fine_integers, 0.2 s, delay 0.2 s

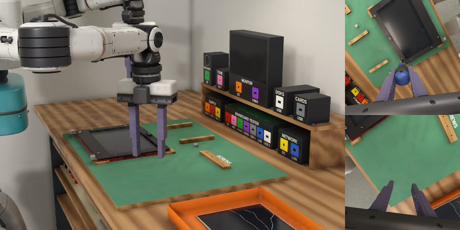R 394 -332 98, 0 0 -100, 82 -57 0, 50. L 476 134 188, 1 0 -100, -95 31 0, 31. Base. Camera 112 -1463 489, 28 93 -25, 96 -29 -2
39421,-33201,9817,27788,14587,33,4976,47572,13450,18782,-18405,25401,-34,3101,0,0,0

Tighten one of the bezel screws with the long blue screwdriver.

39462,-33199,9828,27790,14588,28,4976,47810,13389,18479,-4980,31056,-42,38,5,4,-2
